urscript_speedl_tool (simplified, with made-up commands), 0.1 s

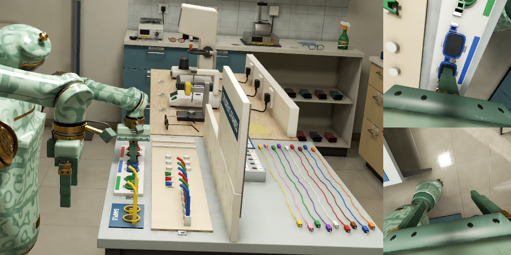R -228 524 1270, 0 100 0, 6 0 -100, 110. L -156 730 2081, 1 100 0, -100 1 -6, 0. Base. Camera 751, 2 28 96, 100 -6 0

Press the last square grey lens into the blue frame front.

right: speedl(in_tool([0.000, 0.000, 0.000, 0.00, 0.00, 0.00]), a=5)
right: rq_move(0)
left: speedl(in_tool([-0.001, -0.002, -0.109, -0.03, 0.03, -0.09]), a=5)
left: rq_move(202)
set_base([0.000, 0.000, 0.00])
